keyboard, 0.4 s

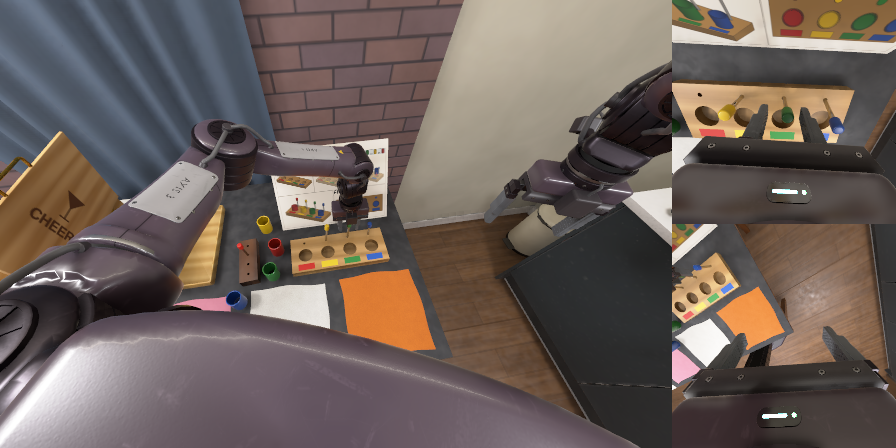R 351 347 233, 0 100 0, 97 0 -25, 110. L 41 653 419, -1 100 -1, 99 1 12, 45. Base. Camera 753, 0 84 55, 100 0 0

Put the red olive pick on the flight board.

L> r12
